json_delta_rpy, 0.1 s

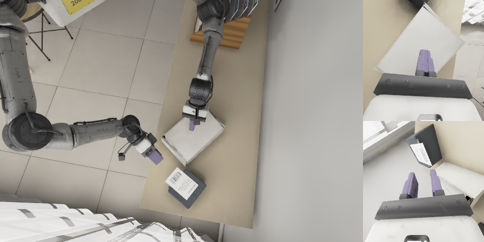R 573 -173 922, 85 8 -53, -53 18 -83, 30. L 569 21 923, 33 -47 -82, -84 -54 -4, 0. Camera 759 -246 1891, -23 24 -94, 67 74 3

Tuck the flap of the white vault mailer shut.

{"right": {"position": {"x": 6.9, "y": -0.6, "z": -2.2}, "rotation": {"roll": -2.6, "pitch": -0.6, "yaw": 2.8}}, "left": {"position": {"x": -2.3, "y": -1.1, "z": -1.3}, "rotation": {"roll": -0.8, "pitch": 2.0, "yaw": 1.0}}}
